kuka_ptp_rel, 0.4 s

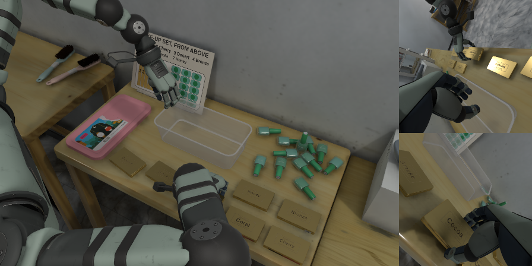R joints 116 42 50 125 35 26 -46, 464 -126 41, 3 0 -100, 88 47 2, 55, tips 13 3 104, 17 70 105, 3 70 105, -11 70 102. L joints 141 35 40 109 26 -30 -89, 480 126 180, 11 13 -98, -18 98 11, 22, tips 13 -22 105, 18 -57 105, 3 -56 105, -10 -57 102. Torso joints 618. Base. Camera 180 -550 795, 37 60 -71, 85 -53 -1

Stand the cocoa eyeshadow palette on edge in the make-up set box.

R: PTP_REL {A1 7.07, A2 -2.65, A3 2.40, A4 -0.25, A5 7.35, A6 -8.91, A7 9.23}
R: GRIP(39.9)
R: SET_thumb({thumb_x 0.0, thumb_y -1.7, thumb_z 0.5})
R: SET_index({index_x 0.2, index_y 0.9, index_z 0.1})
L: PTP_REL {A1 3.79, A2 -5.57, A3 0.49, A4 3.63, A5 0.41, A6 -1.55, A7 -7.73}
L: GRIP(22.2)
